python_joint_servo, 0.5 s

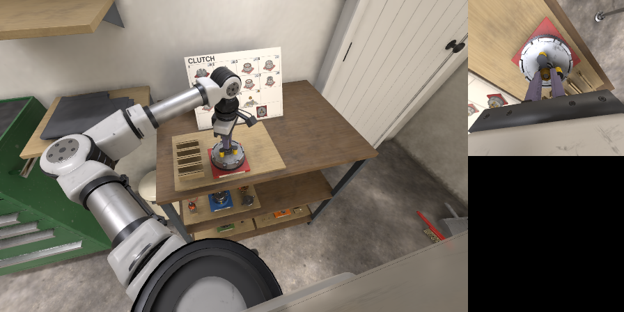R joints -39 92 83 112 86 96 51, 681 -131 115, 0 0 -100, -83 56 0, 18. Torso joints 663. Camera 243 -22 590, 61 -18 -77, -29 -96 0
arm.servo_j([-0.683, 1.606, 1.451, 1.947, 1.499, 1.670, 0.895])
arm.gripper.move(0.018)
torso.move(0.663)

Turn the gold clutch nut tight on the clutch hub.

arm.servo_j([-0.678, 1.581, 1.445, 1.948, 1.522, 1.691, 1.981])
arm.gripper.move(0.000)
torso.move(0.666)
